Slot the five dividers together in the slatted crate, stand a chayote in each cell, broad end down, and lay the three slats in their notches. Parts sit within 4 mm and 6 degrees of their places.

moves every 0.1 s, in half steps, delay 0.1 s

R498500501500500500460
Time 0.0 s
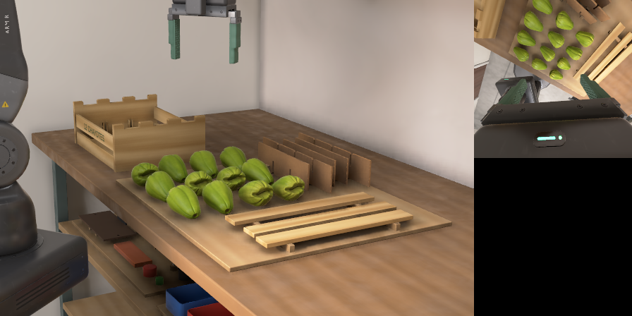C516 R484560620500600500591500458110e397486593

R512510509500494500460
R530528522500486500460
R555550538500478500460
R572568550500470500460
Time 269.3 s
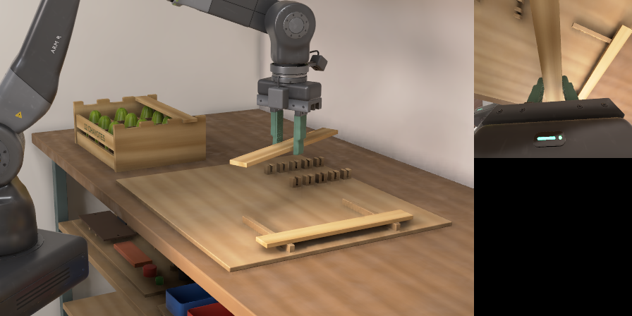C516 R521599604500600500580500441035e438498601

R419502608500464500500
R419500608500464500500
R419500608501464502500
R419502608501464502500
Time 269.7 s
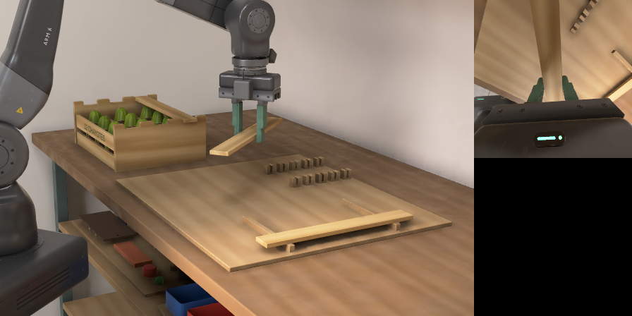C516 R504599627500600499593499464035e426494608

R419502608501466502500
R419500608503466500500
R419500608503464500500
R419502608500464500500
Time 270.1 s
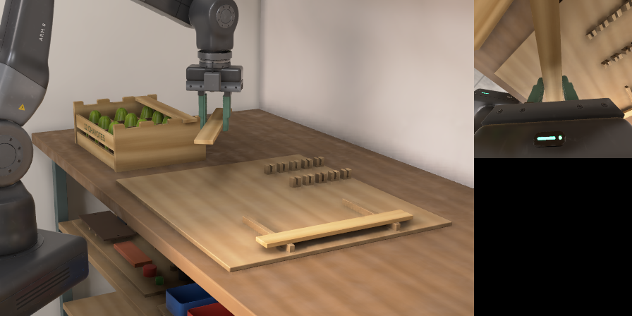C516 R487600650500600500600500490035e417492613

R421502610500464500500
R421502610501464502500
R422502609501464502500
R422502609503466500500
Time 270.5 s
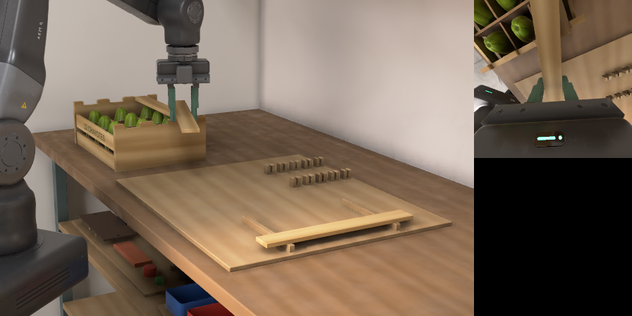C516 R470600674500600499598500518035e411493621

R425502602503468500500
R433500593501470502500
R450500569501478502500
R469500542501486502500
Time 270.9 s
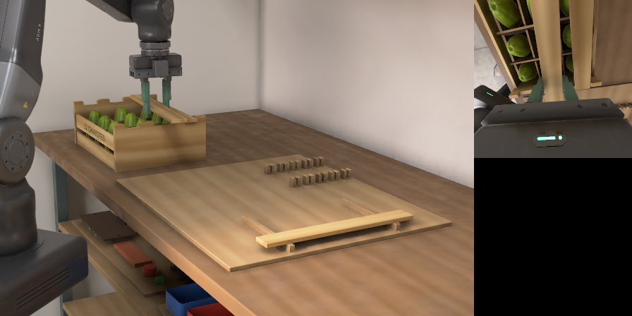C516 R454600695500600500591500541035e407496630

R486498518
R496498505
hold
hold
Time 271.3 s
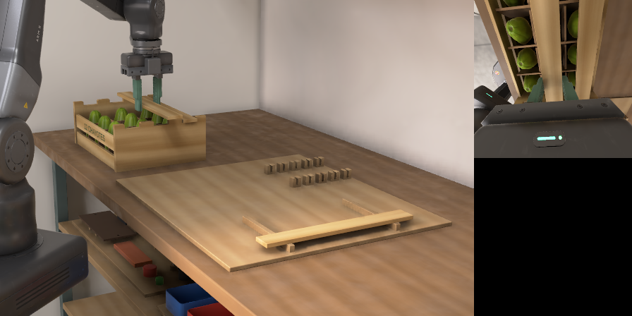C516 R449601701500600500588500547035e406497633

hold
hold
R499498496
hold
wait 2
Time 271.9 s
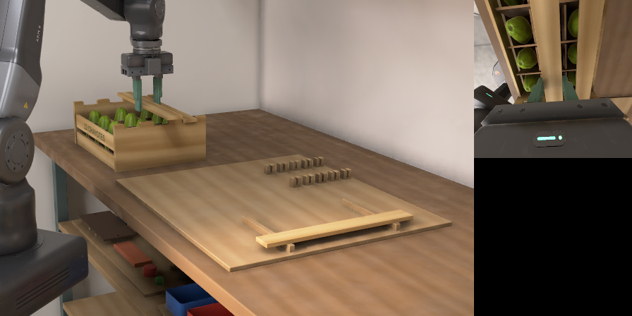C516 R450601701500600500588500547035e406497633

R489500521
R474502545
R465502563
R465504563
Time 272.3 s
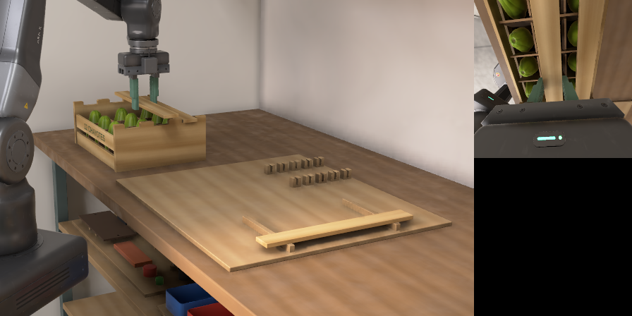C516 R446601708500600500588500547035e406498636

R474512545502500499500
R487520523
R495520506
R498518501
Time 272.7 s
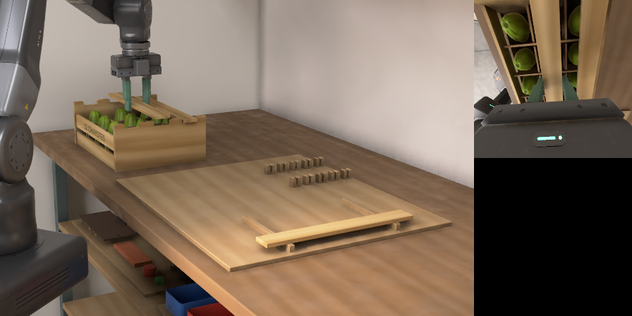C516 R442604716500600500588500547035e404501643

R499516498
R500514497
R500508497
hold
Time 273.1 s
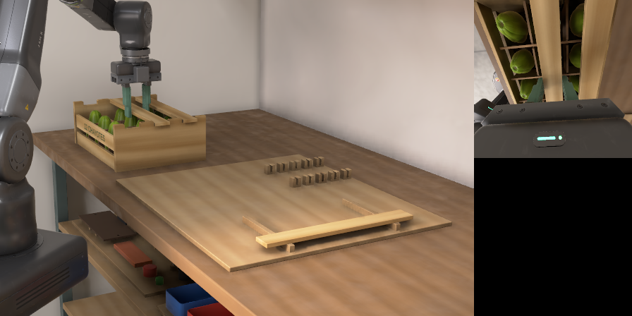C516 R442608716500600500588500547035e405502645

hold
R499502498500500500510
R499502498500500500509
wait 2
R500480497
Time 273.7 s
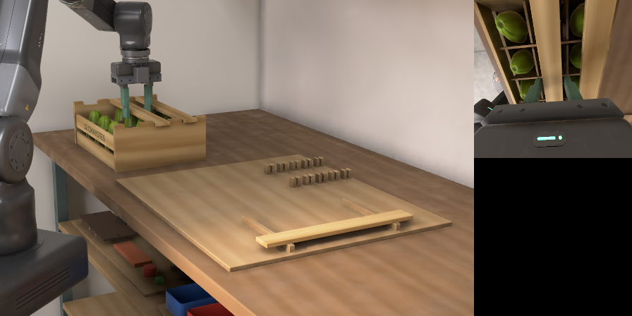C516 R442608716500600500588500547044e405503645

R500450497500504500500
R510432477500514500500
R530432444500526500500
R548452412500532500503
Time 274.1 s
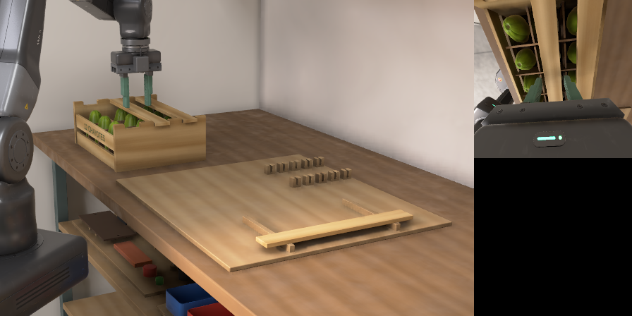C516 R442600715500600500591500543044e404500641

R557480395500532500500
R561500387500530500500
R562506384500530500500
R562504384499530498500
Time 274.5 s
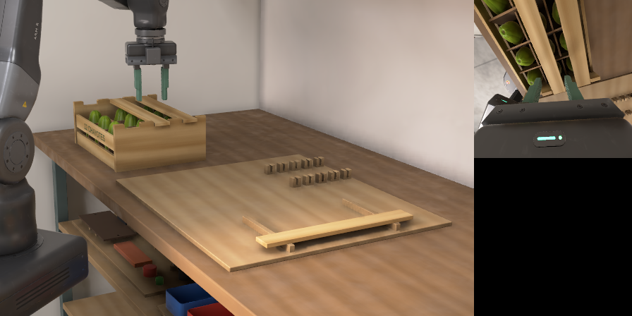C516 R454594694500600500598500520047e406494626

R562504384499530498500
R562506384499530498500
R562506384497530500500
R562504384498530501500
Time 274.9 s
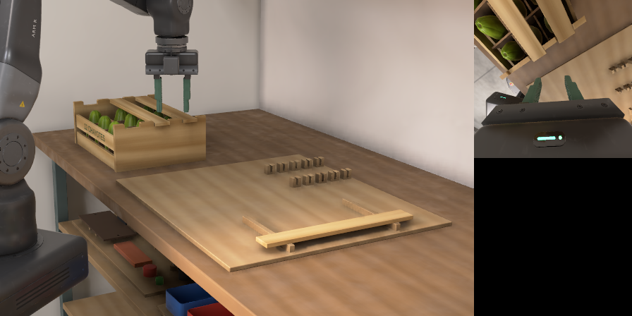C516 R468595669500600501600500498047e408491615

R562506384500530500500
R563506385499530498500
R563506385499530498500
R563504385499530498500
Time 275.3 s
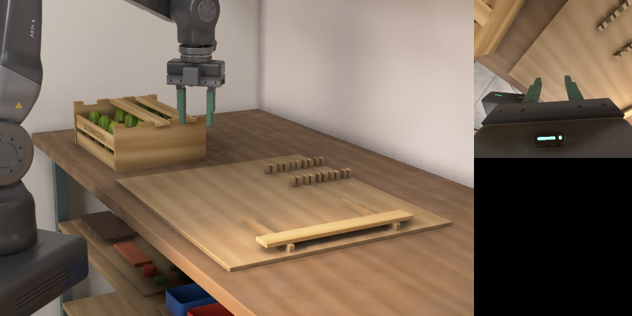C516 R481597644500600501597501475047e411490607

R563504383497530500500
R564506384497530500500
R563506385499530498500
R563504385499530498500
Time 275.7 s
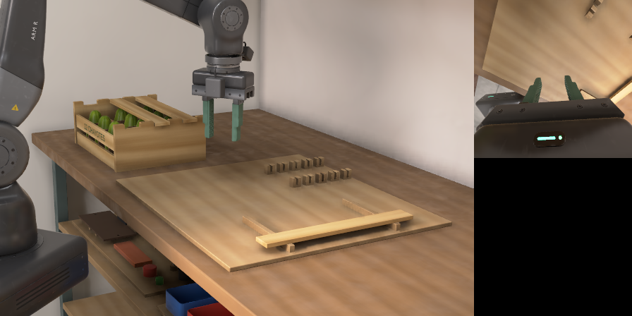C516 R495598619499600501589501454047e418491602

R562506384497530500500
R563506385497530500500
R563506385499530498500
R564506384499530498500
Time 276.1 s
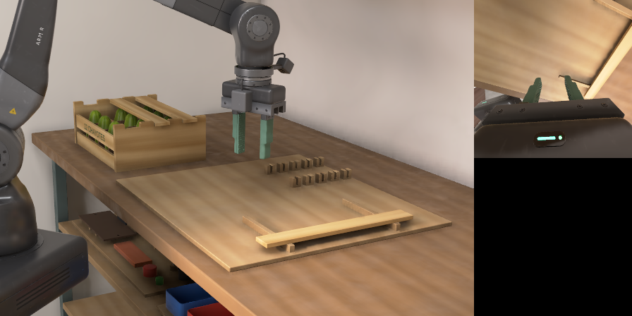C516 R508599595499600500576501435047e428494597

R564506384499530498500
R559516393497530500500
R552536404497530500500
R537548431499528498500
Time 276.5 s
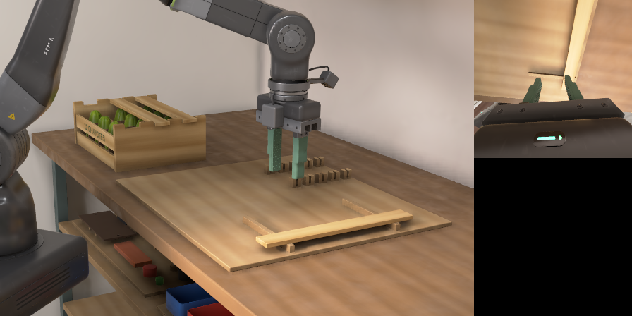C516 R521602570500600500560501420047e442499589

R520546464499520498500
R507532489499512498500
R500514500
hold
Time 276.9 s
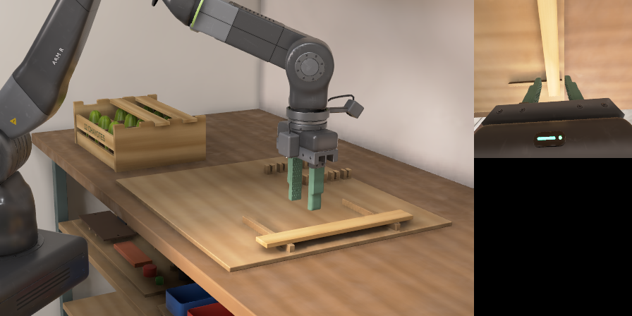C516 R527611560500600500546500411047e450505584

hold
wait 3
R497500502
hold
hold
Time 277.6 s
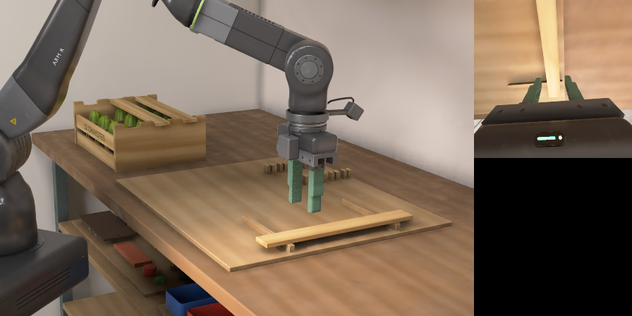C516 R527611561500600500546500411047e450505584

R498498501
hold
R502500503
R519506511
R537516522
R553522529
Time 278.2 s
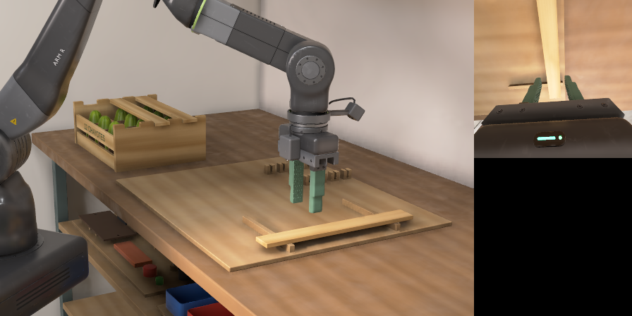C516 R528612562500600500546500411047e452506585

R559526530
R547530524
R531534517
R516536508
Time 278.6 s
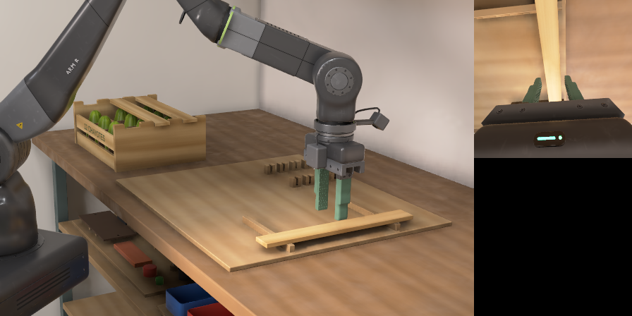C516 R540618568500600500546500411047e461513587

R506536505
R501528502
R498520501500500500460
R497510500500500500460
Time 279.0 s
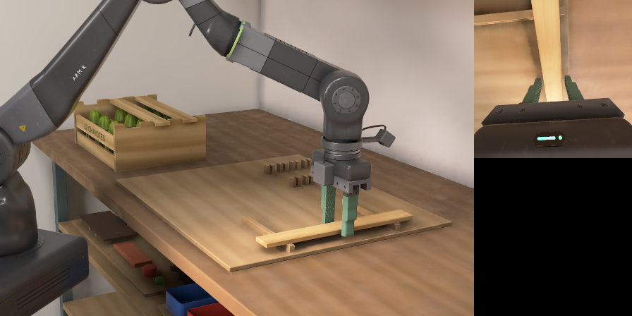C516 R542625569500600500546500411047e466517588

R498502501500500500460
R498498501500500500461
R498492501
R497466500
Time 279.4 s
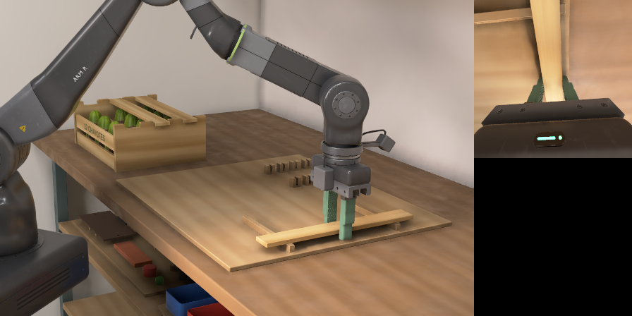C516 R542627569500600500546500411035e466518588

R496434501499496498500
R489402511500482500500
R477384526500468500500
R454400551500460500500
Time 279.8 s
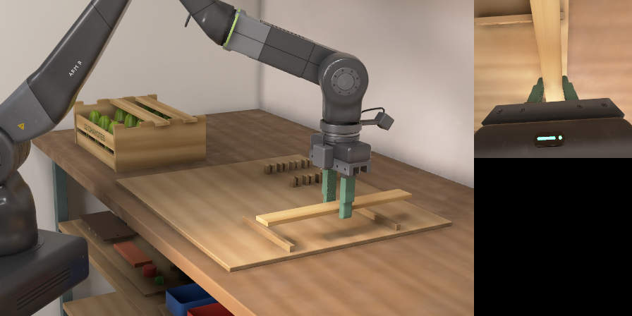C516 R542614570500600500551500414035e461513588

R431432577500460500500
R417466595500462500500
R413490600501464502500
R412500602501466502500
